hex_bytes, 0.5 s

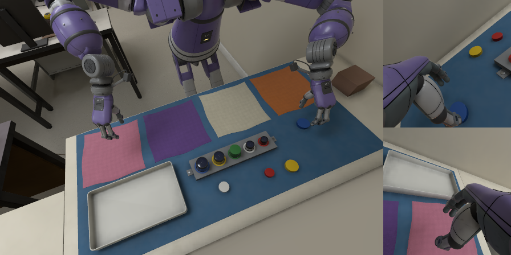R -320 536 351, 1 100 0, -19 0 -98, 50, tips 15 14 125, 24 79 126, 6 79 126, -10 40 66. L 393 584 407, 0 100 -1, -26 1 97, 69, tips 15 -5 124, 23 -88 125, 6 -88 125, -10 -40 66. Base. Camera 674, -7 84 53, 100 9 0

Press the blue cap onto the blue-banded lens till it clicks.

80080080080080080079F80080080080080080080080080080080080073F810AE67EB7E977147B800800800800800800800800800800800800800800800
